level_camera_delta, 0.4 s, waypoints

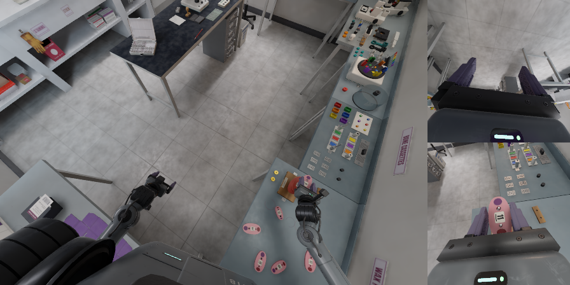R 482 792 86, 49 56 67, 83 -5 -55, 47. L -254 800 103, 9 90 43, -86 -15 48, 94. Base. Camera 983, 0 93 36, 100 0 0

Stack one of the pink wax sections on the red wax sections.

R499510499500500498490 L500500500 B500500500
